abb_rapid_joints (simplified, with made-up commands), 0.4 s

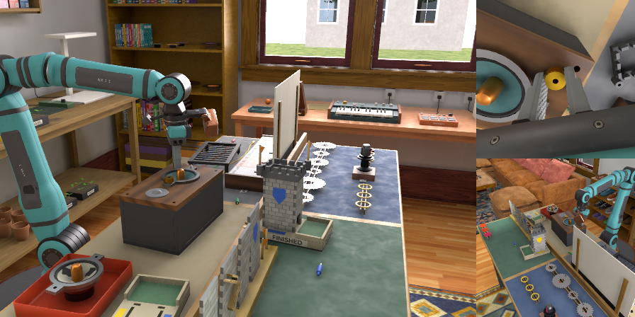R joints 7 -17 115 0 83 -23, 455 -47 156, 0 0 -100, -29 96 0, 23. Base. Camera 697 -1325 604, -4 95 -32, 100 5 0
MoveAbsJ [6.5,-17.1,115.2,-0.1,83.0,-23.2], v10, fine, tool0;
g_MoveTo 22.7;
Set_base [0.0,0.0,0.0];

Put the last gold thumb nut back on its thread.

MoveAbsJ [6.5,-17.1,114.1,-0.1,84.0,-34.0], v20, fine, tool0;
g_MoveTo 12.4;
Set_base [0.1,-0.2,0.0];
